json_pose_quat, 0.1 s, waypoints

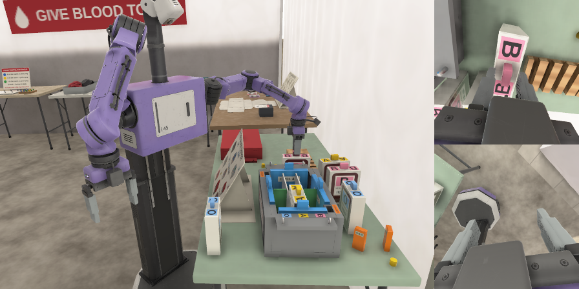R 374 -406 323, 0 0 -100, 0 -100 0, 94. L 384 482 192, -1 0 -100, -62 79 1, 36. Base. Camera 1016 -671 724, -66 66 -36, 72 69 -5
{"right": {"position": [0.374, -0.406, 0.323], "rotation": [0.000, -1.000, 0.000, 0.000], "gripper": 0.094}, "left": {"position": [0.384, 0.482, 0.192], "rotation": [0.003, 0.326, -0.945, -0.002], "gripper": 0.036}, "base": [0.000, 0.000, 0.000]}

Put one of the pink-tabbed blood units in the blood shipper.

{"right": {"position": [0.373, -0.406, 0.324]}, "left": {"position": [0.384, 0.482, 0.180], "rotation": [0.002, 0.326, -0.946, -0.002]}}
